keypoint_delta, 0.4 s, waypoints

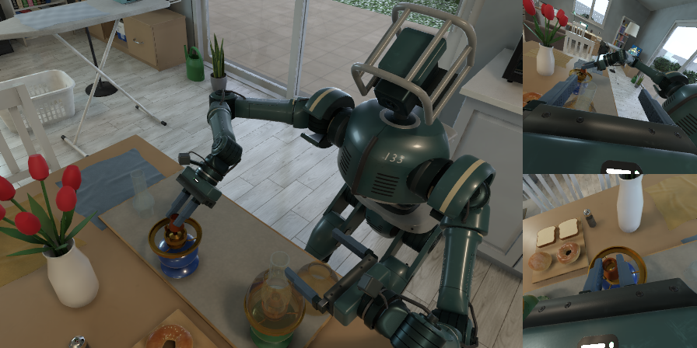R -185 688 641, -59 61 -53, -67 0 74, 24. L 121 549 430, -62 7 78, 76 -17 63, 110. Base. Camera 880, 3 64 77, 100 -4 0

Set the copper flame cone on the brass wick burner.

R495505500484501518516501482 L500500500 B500500500
